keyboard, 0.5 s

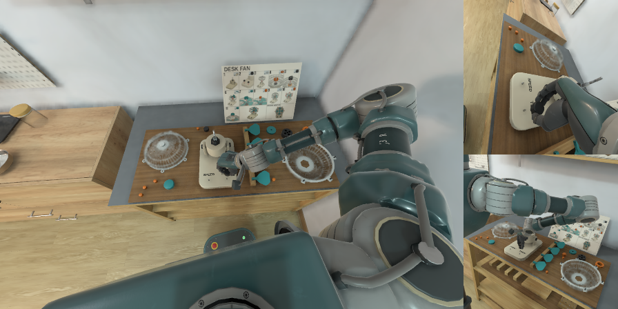R -21 624 268, 1 100 1, -88 1 47, 23, tips 15 27 124, 23 65 125, 7 65 125, -11 43 56, -22 42 51. Base. Head -14 60. Camera 727, 0 87 49, 100 0 0

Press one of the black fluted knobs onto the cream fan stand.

> d2 f24 s10 q1 x15
